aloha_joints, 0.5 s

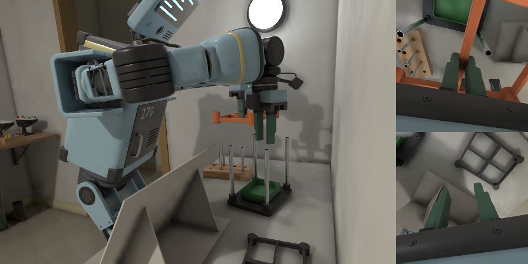R joints 112 43 -83 95 -88 97 17, 520 -230 1030, 0 1 -100, 59 -81 -1, 36. L joints 113 21 -81 102 -86 98 -123, 443 48 1050, 0 -2 -100, -41 -91 2, 11. Torso joints 454. Base. Camera 517 -867 1176, -26 95 -19, 97 25 -6
[1.964, 0.373, -1.407, 1.782, -1.499, 1.719, -2.144, 0.10, 1.947, 0.745, -1.451, 1.665, -1.543, 1.695, 0.293, 0.32, 0.454, 0.000, 0.000, 0.000]

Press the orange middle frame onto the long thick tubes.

[1.906, 0.374, -1.450, 1.706, -1.568, 1.678, -2.230, 0.00, 1.948, 0.745, -1.450, 1.666, -1.542, 1.696, 0.293, 0.32, 0.454, 0.000, 0.000, 0.000]
